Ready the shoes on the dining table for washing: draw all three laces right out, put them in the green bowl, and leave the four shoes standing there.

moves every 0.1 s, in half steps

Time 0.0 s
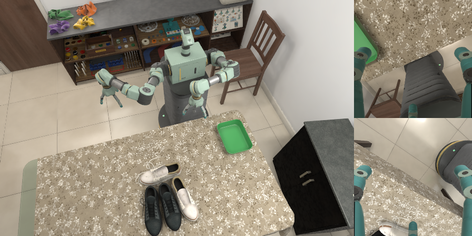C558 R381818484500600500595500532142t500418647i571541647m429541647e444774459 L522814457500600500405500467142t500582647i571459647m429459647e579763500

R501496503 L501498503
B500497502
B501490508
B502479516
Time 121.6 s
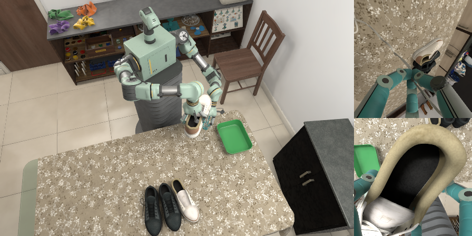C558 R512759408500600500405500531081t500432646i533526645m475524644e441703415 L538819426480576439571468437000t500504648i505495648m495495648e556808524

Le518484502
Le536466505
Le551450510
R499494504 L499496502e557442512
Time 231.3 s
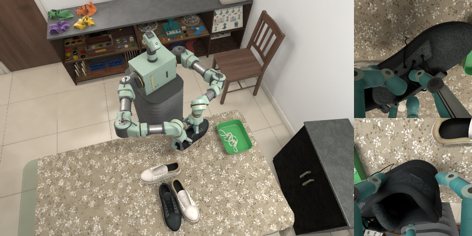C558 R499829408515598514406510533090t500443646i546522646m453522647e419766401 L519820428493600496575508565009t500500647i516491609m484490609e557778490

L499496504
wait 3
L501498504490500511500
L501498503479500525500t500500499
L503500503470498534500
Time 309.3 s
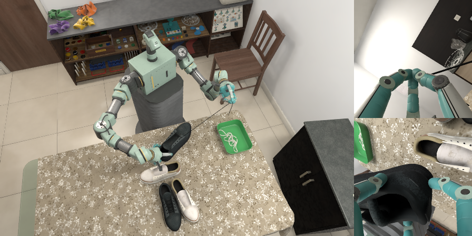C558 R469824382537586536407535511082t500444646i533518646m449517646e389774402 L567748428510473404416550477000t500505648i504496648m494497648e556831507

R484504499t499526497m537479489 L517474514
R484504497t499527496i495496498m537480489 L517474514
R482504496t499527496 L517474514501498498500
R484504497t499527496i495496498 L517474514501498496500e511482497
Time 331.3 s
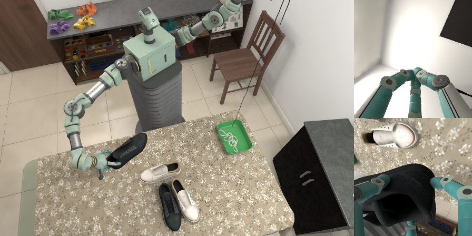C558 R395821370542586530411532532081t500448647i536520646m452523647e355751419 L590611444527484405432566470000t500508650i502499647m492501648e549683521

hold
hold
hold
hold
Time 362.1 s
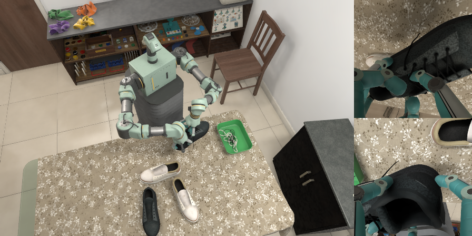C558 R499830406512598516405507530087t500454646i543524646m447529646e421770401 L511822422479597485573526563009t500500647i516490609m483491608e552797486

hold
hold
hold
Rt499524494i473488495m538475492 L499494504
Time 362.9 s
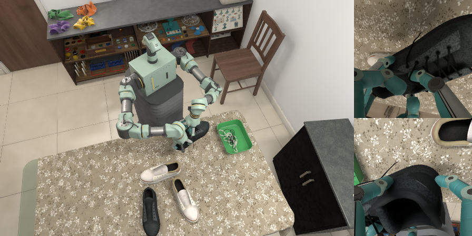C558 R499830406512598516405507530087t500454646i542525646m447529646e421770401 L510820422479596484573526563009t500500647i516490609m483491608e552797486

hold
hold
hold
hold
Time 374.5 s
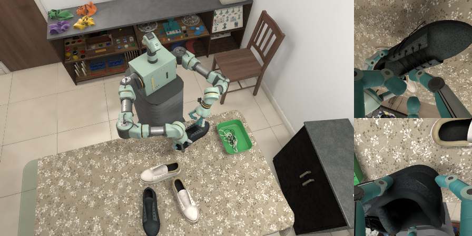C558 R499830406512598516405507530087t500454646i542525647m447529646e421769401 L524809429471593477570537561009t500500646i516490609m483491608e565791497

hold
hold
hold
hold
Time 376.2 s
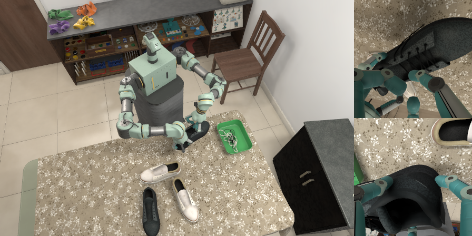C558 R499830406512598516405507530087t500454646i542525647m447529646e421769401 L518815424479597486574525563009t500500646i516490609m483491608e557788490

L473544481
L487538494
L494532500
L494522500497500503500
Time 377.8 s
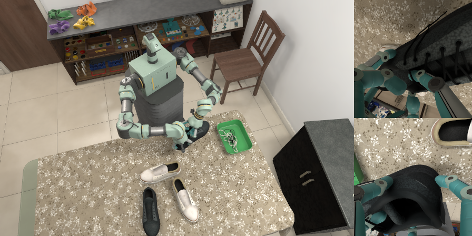C558 R499830406512598516405507530087t500454646i542525647m447529646e421770401 L510823418462588471567548557009t500500646i516490609m483491608e555808491

L497496501477498526500
L497494501473498531500e489582526
L497494501469498536500
L499492502466498540500
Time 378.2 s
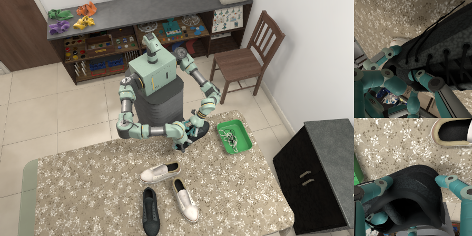C558 R499830406512598516405507530087t500454646i542525647m447529646e421770401 L510822417450577460558564550009t500500646i516490609m483491608e554820495

L499492502466498541500
L499492502465498543500
L499492502465498543500e450600530
L499484502463500543500
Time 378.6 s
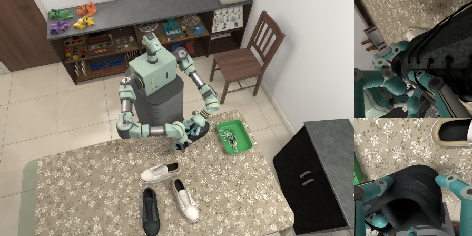C558 R499830406512598516405507530087t500454646i542525647m447529646e421770401 L509821417435556448542583537009t500500646i516490609m483491608e550834500

L501476503463498543500
L501468503463498543500
L501466503465498543500
L504466499473498538500
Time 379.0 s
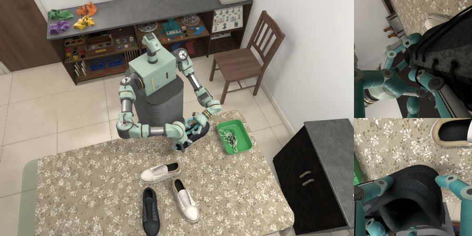C558 R499830406512598516405507530087t500454646i542525647m447529646e421770401 L509817416426530439522595521009t500500646i516490609m483491608e542846503

L506468496483498532500
L509470492493498527500
L509470492496498524500
L507470492499498523500e483498486
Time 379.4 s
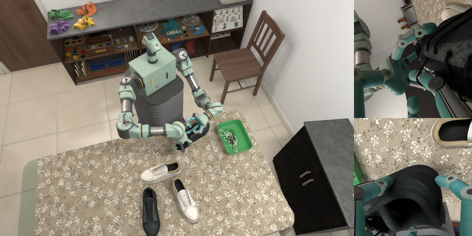C558 R499829406512598516405507530087t500454646i542525647m447529646e421770401 L510812415423514437506599514010t500500647i516490609m483491608e538849503

L509470492500498521500t500499500e484496484
L507470492500498521500
L507470490500498521500
L507470490499498523500
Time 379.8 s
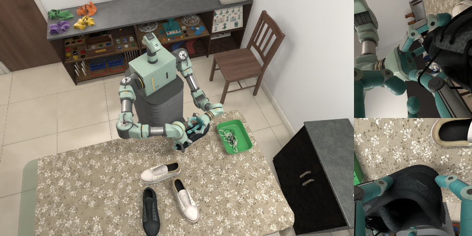C558 R499829406512598516405507530087t500454646i542525647m447529646e421770401 L511808414423506437496599514010t500501647i516490609m483491608e535849501

L507472492500498521500
L506478496
L504484499499500508500
Lt500498499
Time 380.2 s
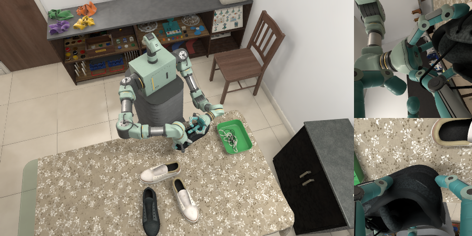C558 R499829406512598516405507530087t500454646i542525647m447529646e421770401 L512804412423498436486598514010t500500647i516490609m483491608e534849500

L501494503499500502500
hold
hold
Lt500499500
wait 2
L502490501502500501500
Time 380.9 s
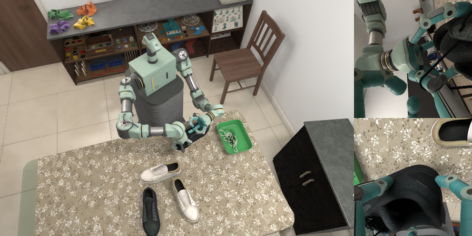C558 R499829406512598516405507530087t500454646i542525647m447529646e421770401 L512804412423497436485598514010t500499647i516490609m483491608e534849500

L507484498
L510478495504500501500t500500499
L513476494
L513476494504502499500
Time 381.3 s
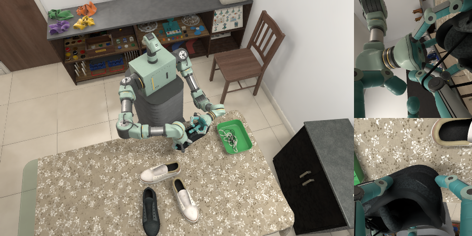C558 R499829406512598516405507530087t500454646i542525647m447529646e421770401 L513802410423498436485598515009t500500646i516490609m483491608e535846499

L513476494
L513476494504502499500t500499500
L513476494504500501500
L513474494504500501500
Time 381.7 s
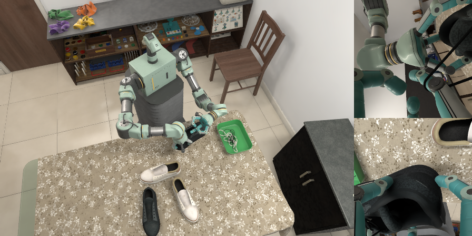C558 R499829406513598516405507530087t500454646i542525647m447529646e421770401 L515799409423499437485597518010t500501647i516490609m483491608e538843497

L514474494504500501500
L514474494
L514476494504500499500
L513476494t500498499
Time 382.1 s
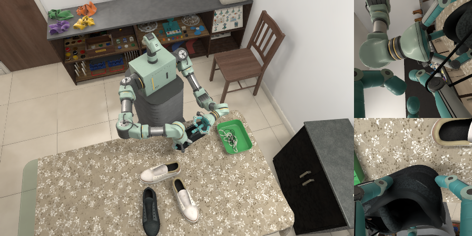C558 R499829406513598516405507530087t500454646i542525647m447529646e421770401 L517796407423500437484597519010t500501647i516490609m483491608e540839496

L513476494504500499500
L513474494
L514474494504502501500t500498499
L514474494504502501500
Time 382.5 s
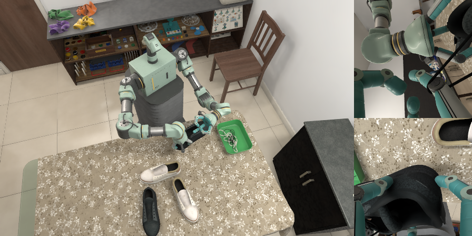C558 R499829406513598516405507530087t500454646i542525647m447529646e421770401 L519793406423501437484596521010t500500647i516490609m483491608e542836495

Rt499524494m535477492 L514474494
L513474494504500499500t500498500
L513474494504500499500
Rt499524494i475486494m537477492 L513476494504500499500t500497500
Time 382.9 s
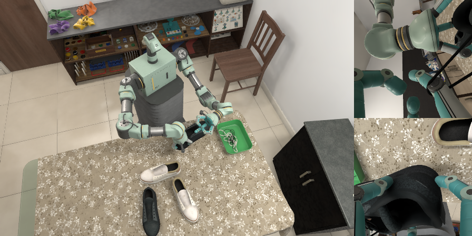C558 R499829406513598516405507530087t500454646i542525647m446528646e421770401 L521789404422502437484596524009t500500647i516490609m483491608e544831493

L513476494504500499500t500497499
L512476495
L512474495504502499500
Rt499524494m538476491 L512478495t500501500
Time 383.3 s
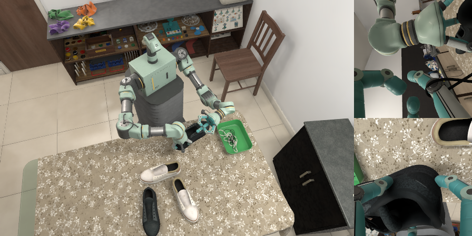C558 R499830406512598516405507530087t500454646i542525647m447529646e421770401 L523787403422503437484595525011t500498646i516490609m483491608e546827492

L514480496504502499500t500502500
L525488506510504489500
Rt499524494m537477492 L541498517516508476500e540432500
L553504530522510463500e555412505
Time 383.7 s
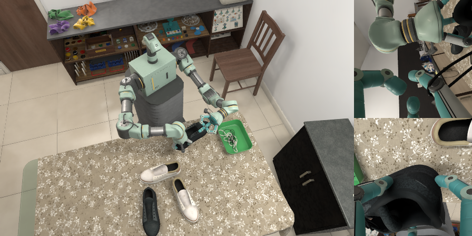C558 R499830406512598516405507530087t500454646i542524647m447529646e421770401 L527785403421512440490595531010t500500646i516490609m483491608e550821491

L562510535524512457500e554402507
L564512537526514454500
L565512538526514454500
L563510539526514454500
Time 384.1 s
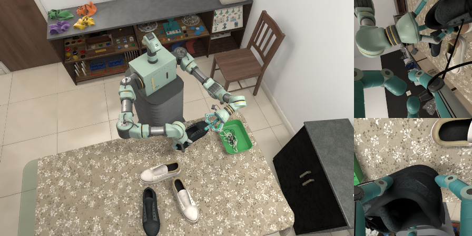C558 R499830406512598516405507530087t500454646i542524647m447529646e421770401 L536788408423537449514589543009t500500646i516490609m483491608e558807493

L567512541528514452500
L575514547528512452500
L588520554528512452500
L600524562526510452500
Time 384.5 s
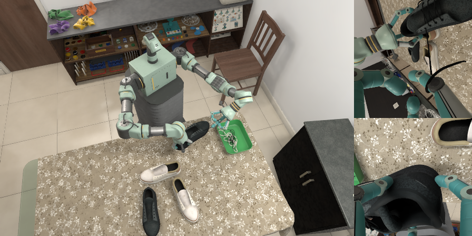C558 R499830406512598516405507530087t500454646i542524647m447529646e421770401 L548792415431561461538576553009t500500646i516490609m483491608e562792494

L611528567526510452500
Rt499524494i474487494m537476491 L616530571526510452500
L617530574528508452500
L617530574528508452500
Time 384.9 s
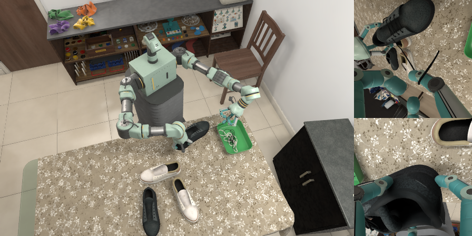C558 R499830406512598516405507530087t500454646i542524647m447529646e421770401 L566798425447581474557557560009t500500646i516490609m483491608e563779496

L607530572528508452500
Rt499524494m536476492 L571526561522508459500
L529522547517506468500
L483518532510504476500
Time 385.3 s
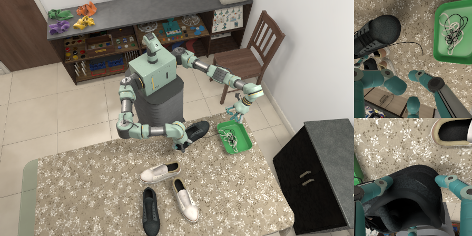C558 R499830406512598516405507530087t500454646i542525647m447529646e421770401 L578802433464592485569537563009t500500646i516490609m483491608e563773497

L438518518503502484500
L397516507499500491500e538554538
L365514496495500496500e527542528
L347514491494500500500e511538510
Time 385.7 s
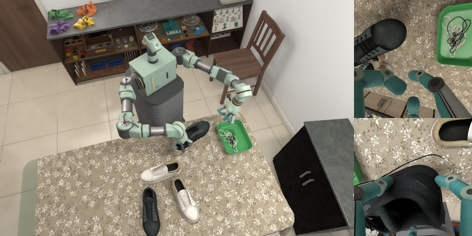C558 R499830406512598516405507530087t500454646i542525647m447529646e421770401 L567804434470594485571532563009t500500646i516490609m483491608e570781503

L340514488491500501500
L339514486491500501500
L341512484491500501500
L345512486492500499500
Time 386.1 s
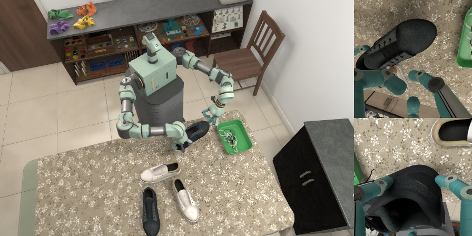C558 R499830406512598516405507530087t500454646i542525647m447529646e421770401 L541807431470594481571535561009t500500646i516490609m483491608e569786503

L365510488494500500500
Re504504499 L391508492494500500500e469524465
L432504497
L462500500
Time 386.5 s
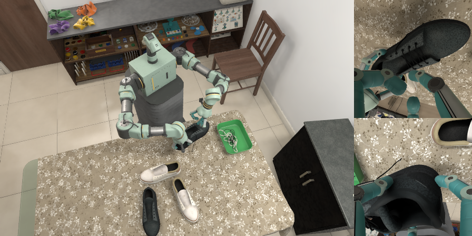C558 R499830406512598516405507530087t500454646i542525647m447529646e421770401 L526809429471593479571536561009t500500646i516490609m483491608e565789498

hold
hold
hold
hold
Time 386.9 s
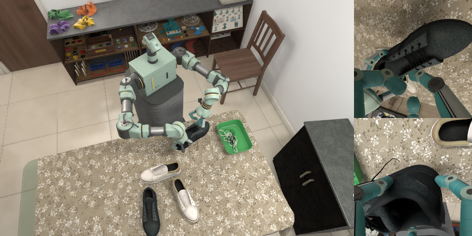C558 R499830406512598516405507530087t500454646i542525647m447529646e421770401 L524809429471593478571537560009t500500646i516490609m483491608e565790497

hold
hold
hold
hold
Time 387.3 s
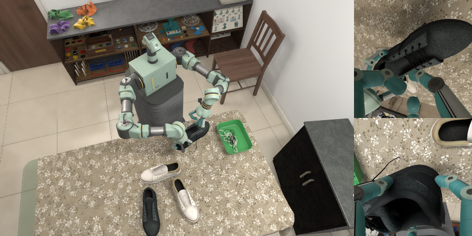C558 R499830406512598516405507530087t500454646i542525647m447529646e421770401 L524809429471593478571537560009t500500646i516490609m483491608e565790497

hold
hold
hold
hold
